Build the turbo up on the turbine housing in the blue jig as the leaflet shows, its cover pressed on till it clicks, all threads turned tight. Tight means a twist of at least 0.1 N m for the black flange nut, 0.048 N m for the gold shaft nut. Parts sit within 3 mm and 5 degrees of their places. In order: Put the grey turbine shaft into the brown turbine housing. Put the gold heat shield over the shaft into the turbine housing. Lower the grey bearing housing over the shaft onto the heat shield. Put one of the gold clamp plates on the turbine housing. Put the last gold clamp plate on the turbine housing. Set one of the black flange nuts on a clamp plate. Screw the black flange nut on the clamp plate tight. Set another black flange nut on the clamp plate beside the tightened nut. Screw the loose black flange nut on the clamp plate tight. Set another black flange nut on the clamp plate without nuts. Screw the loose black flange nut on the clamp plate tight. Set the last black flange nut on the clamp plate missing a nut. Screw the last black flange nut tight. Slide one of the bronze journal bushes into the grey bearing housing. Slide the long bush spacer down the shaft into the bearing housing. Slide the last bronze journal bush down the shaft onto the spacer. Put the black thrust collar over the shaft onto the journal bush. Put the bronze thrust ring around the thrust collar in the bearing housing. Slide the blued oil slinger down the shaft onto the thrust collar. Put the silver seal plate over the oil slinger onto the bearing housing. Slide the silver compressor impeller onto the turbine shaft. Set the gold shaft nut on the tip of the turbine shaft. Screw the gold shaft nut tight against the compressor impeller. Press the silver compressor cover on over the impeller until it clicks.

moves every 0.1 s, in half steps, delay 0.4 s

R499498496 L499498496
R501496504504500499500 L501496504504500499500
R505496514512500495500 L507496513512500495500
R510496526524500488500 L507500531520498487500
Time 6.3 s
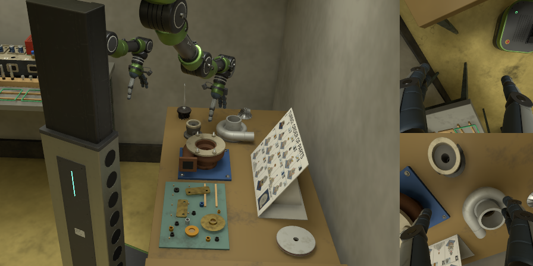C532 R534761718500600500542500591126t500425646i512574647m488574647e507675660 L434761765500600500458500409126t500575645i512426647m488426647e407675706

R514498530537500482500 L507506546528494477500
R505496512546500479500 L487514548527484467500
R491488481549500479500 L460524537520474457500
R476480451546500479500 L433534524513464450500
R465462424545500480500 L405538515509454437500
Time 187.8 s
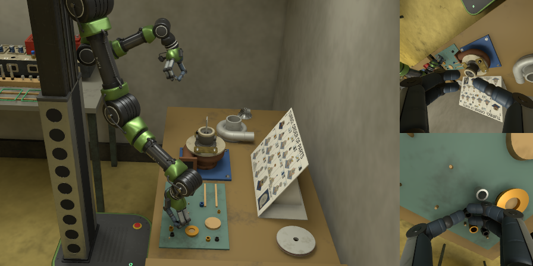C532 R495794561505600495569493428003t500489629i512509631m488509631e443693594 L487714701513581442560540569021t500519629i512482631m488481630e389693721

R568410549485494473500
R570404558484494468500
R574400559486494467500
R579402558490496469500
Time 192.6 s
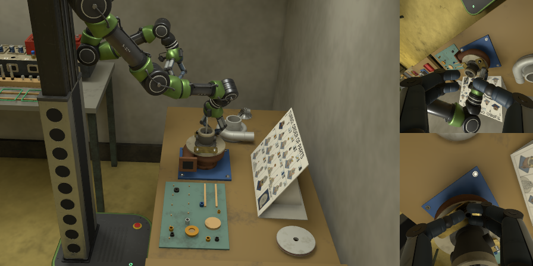C532 R530765677507600497588493452003t500489629i512509631m488509630e467681634 L487714702513580442560540569021t500519629i512482631m488481630e388693721

Rt500498500i500502500m500502500
Rt500496500i500504500m500504500
Rt500495500i500505500m500505500
Rt500491500i500511500m500510500
Ri500509500
Ri500506500
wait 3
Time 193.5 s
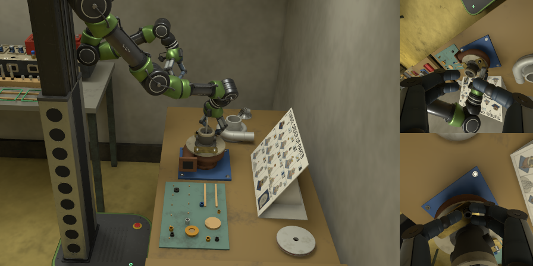C532 R530765677506600497588493452015t500483630i512515631m488515631e467681634 L487714702513580442560540569021t500519629i512482631m488481630e388693721

R499498496
R499498476
R504496458499498499500
R517496462
R528496483500500497500
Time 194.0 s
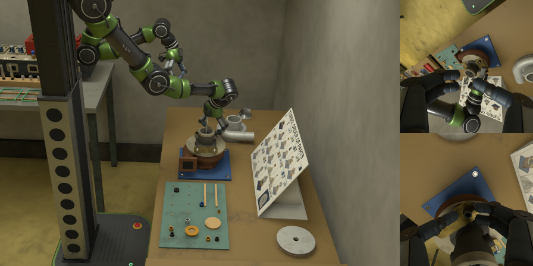C532 R530765677506600497588493452026t500478630i512521631m488521631e467681634 L487714702513580442560540569021t500519629i512482631m488481630e388693721

R521498502
R505500512
R499498520
R502498523
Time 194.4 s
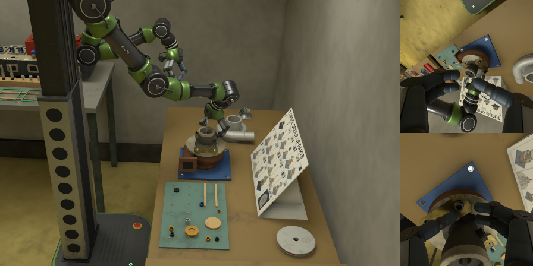C532 R532764672507600496588492453026t500478630i512521631m488521631e467682632 L487714701513580442560540569021t500519629i512482631m488481630e388693721

R509496524
R518496522t500502499
R522498515t500504499
R521498508t500506498
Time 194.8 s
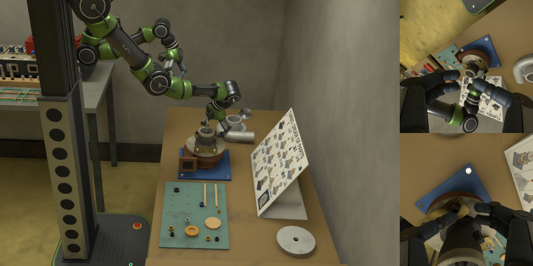C532 R533765673507600497588492453027t500477630i512521631m488521631e469681633 L487714701513581442560540569021t500519629i512482631m488481630e388693721

R515498510
R502498517t500507498
R471498507t500506498
R446498492t500502499
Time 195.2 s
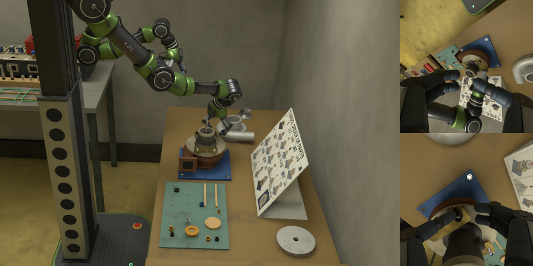C532 R535765676508600497588492453030t500474631i512521631m488521631e472678636 L487714702513580442560540569021t500519629i512482631m488481630e388693721

R455498460t500498501
R485498443t500497501
R516498455
R528500483
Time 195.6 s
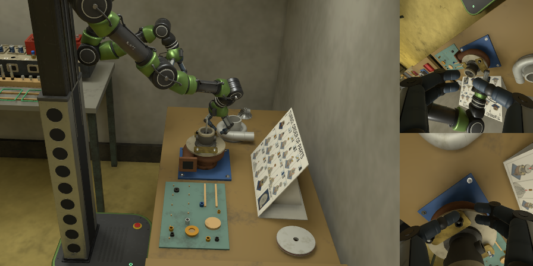C532 R535765678508600496588492452023t500481629i512521631m488521631e474676637 L487715702512580442560540569021t500519629i512482631m488481630e388693721

R520500506
R504500516
R496498523
R500496527
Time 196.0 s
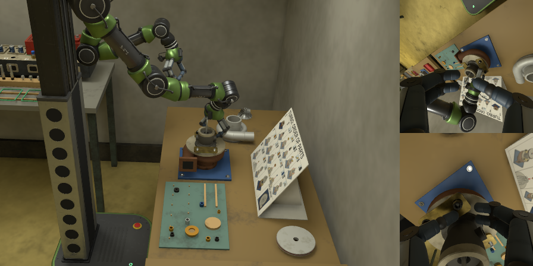C532 R532764671508600497588492452025t500479629i512521631m488521631e467683632 L487714701513580442560540569021t500519629i512482631m488481630e388693721

R507496529
R518498525
R523498516
R524498508
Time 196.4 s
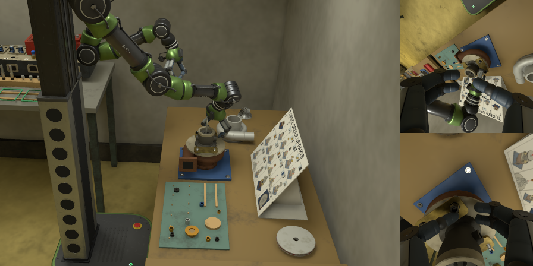C532 R533765672507600496588492453025t500479629i512521631m488521631e469681633 L487714701513581442560540569021t500519629i512482631m488481630e388693721

R515498510t500505498
R501498516t500506498
R470498509t500505498
R446498492
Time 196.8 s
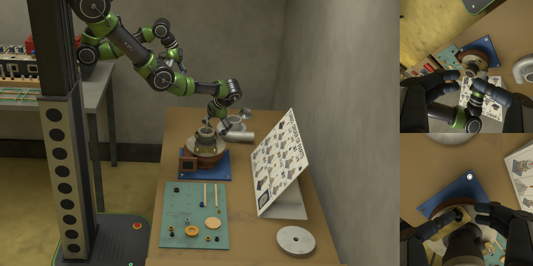C532 R535765677508600497588492453030t500474631i512521631m488521631e472678636 L487714702513580442560540569021t500519629i512482631m488481630e388693721

R456498462t500499501
R485498443t500498501
R516498455
R526500484
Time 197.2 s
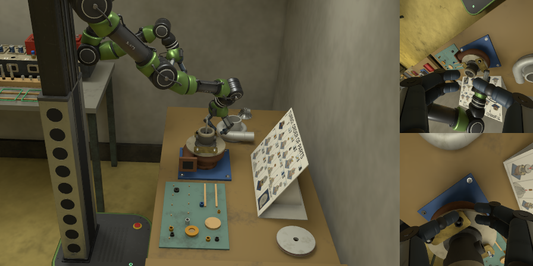C532 R535765678508600496588492452024t500480629i512521631m488521631e474676637 L487715701513581442560540569021t500519629i512482631m488481630e388693721

R520500506
R504500516
R496498520
R499498525
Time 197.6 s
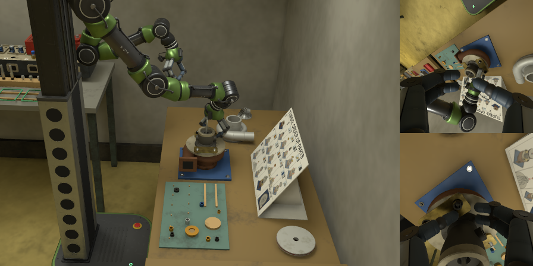C532 R532765671508600497588492452026t500478630i512521631m488521631e467682632 L487714701513580442560540569021t500519629i512482631m488481630e388693721

R508496526
R516496523
R522498515t500503499
R524498508t500505498
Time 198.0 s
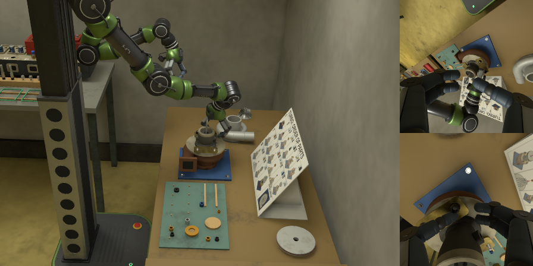C532 R533765672507600497588492453026t500477630i512521631m488521631e469681633 L487714701513581442560540569021t500519629i512482631m488481630e388693721

R515498510t500506498
R502498517t500507498
R470500509t500506498
R446498492t500502499
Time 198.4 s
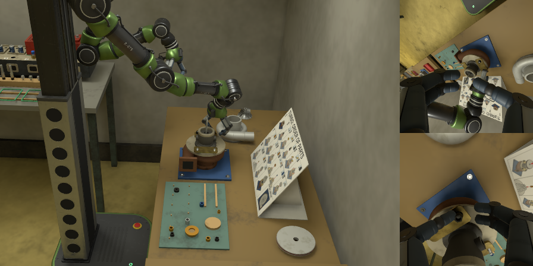C532 R535765676508600497588492453030t500474631i512521631m488521631e472678636 L487714702513580442560540569021t500519629i512482631m488481630e388693721

R455498460t500498500
R487498441
R517498454
R526500484
